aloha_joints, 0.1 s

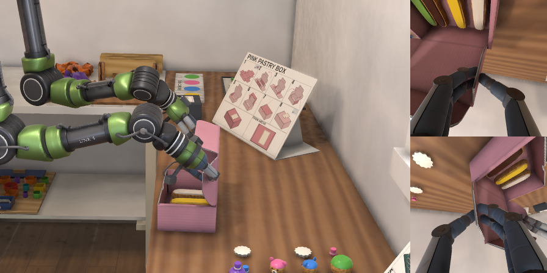R joints 5 -2 108 4 -52 -125, 594 -173 1035, 43 56 -71, -74 67 8, 0, tips 0 -8 144, 12 5 145, -12 8 147. L joints -25 0 106 -42 -76 -58, 590 70 1034, 68 -27 -69, 22 96 -17, 0, tips 0 6 144, 12 -7 146, -12 -9 146. Torso joints 776. Base. Camera 530 -1617 1690, 3 93 -36, 100 -3 3
[-0.433, -0.004, 1.850, -0.731, -1.332, -1.007, 0.00, 0.000, 0.006, 0.144, 0.012, -0.007, 0.146, -0.012, -0.009, 0.146, 0.079, -0.034, 1.882, 0.075, -0.915, -2.173, 0.00, 0.000, -0.008, 0.144, 0.012, 0.005, 0.145, -0.012, 0.008, 0.147, 0.776, 0.000, 0.000, 0.000]

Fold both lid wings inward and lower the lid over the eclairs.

[-0.433, -0.003, 1.849, -0.725, -1.330, -1.011, 0.00, 0.000, -0.011, 0.135, 0.012, 0.009, 0.138, -0.012, 0.007, 0.139, -0.019, -0.088, 1.938, -0.202, -0.959, -1.796, 0.00, 0.000, 0.011, 0.134, 0.012, -0.008, 0.139, -0.012, -0.010, 0.138, 0.777, 0.000, 0.000, 0.000]
